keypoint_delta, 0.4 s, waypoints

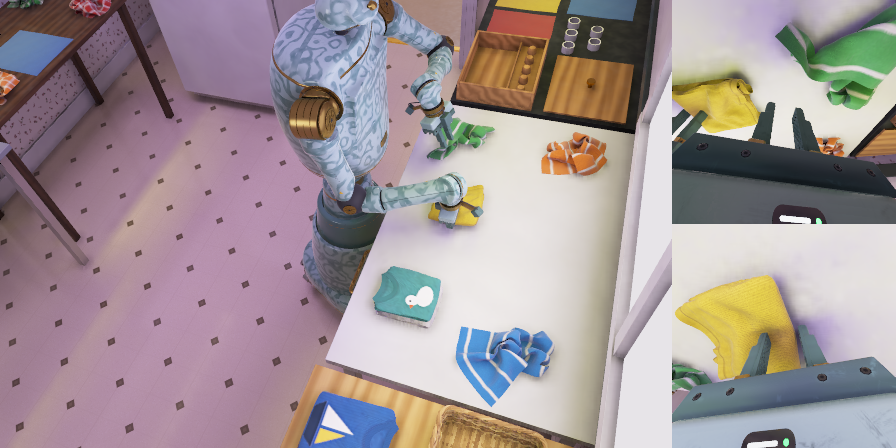R 192 1455 1117, 9 97 23, -35 25 -90, 40. L 201 1361 1362, 31 94 -12, 64 -11 76, 26. Base. Camera 2279, -9 79 61, 99 11 0

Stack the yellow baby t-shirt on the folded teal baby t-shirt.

R501503500500499500500499500 L500500499500501501500501501 B500500500
